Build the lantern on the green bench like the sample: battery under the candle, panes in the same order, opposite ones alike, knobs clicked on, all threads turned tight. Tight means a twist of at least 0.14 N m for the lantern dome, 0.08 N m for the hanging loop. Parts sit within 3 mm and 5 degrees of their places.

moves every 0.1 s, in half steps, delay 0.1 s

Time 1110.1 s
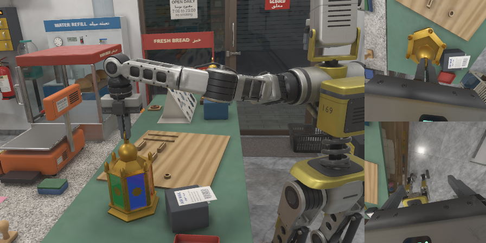C520 R653548609500600500596500527110e710511568 L452588465500600501600500490005e521546446

hold
L499500499500500500535
hold
hold
hold
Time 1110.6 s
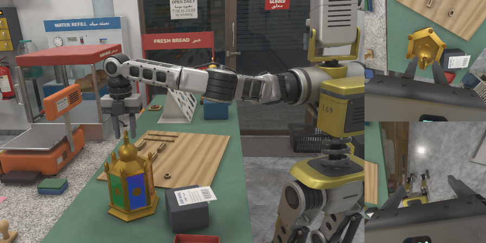C520 R653548609500600500596500527110e710511568 L452588465500600500600500490041e521546446

L501500501
L500500500500472500500
L500500497499428499500
L500500497499402499500
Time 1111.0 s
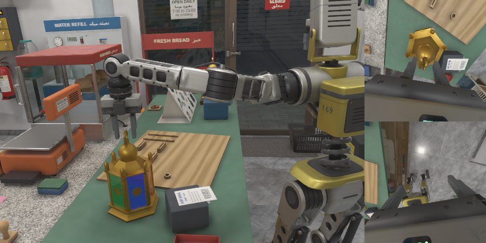C520 R653548609500600500596500527110e710511568 L452588465500600500600500506040e521545446

L500500500500396500500
L500500500500396500500e503496500
L500500500500396500500
L500502500500396500500
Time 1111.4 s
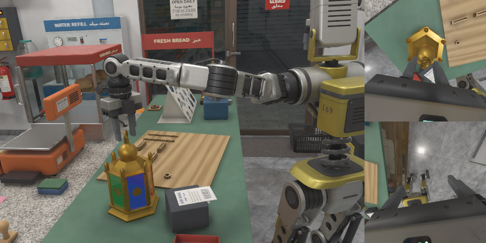C520 R653548609500600500596500527110e710511568 L452588464500600500567500574040e521543446

L500500500500396500500
L500500500500396500500
L500500500500396500500e503490503
L500500500500396500500
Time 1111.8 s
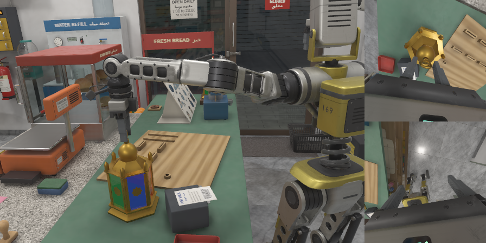C520 R653548609500600500596500527110e710511568 L452588464500600500495500600040e522540447

L500500500500396500500
L500500500500396500500
L500500500500396500500e501488504
L500500500500396500500
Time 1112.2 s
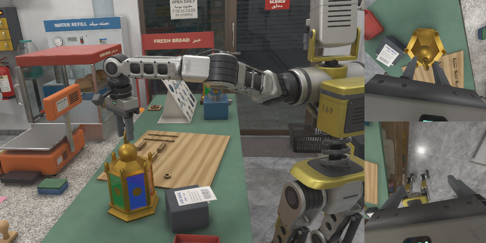C520 R653548609500600500596500527110e710511568 L452588464500600500433500574040e522537448

L500500500500396500500
L500500500500422500500
L500500500500464500500
hold
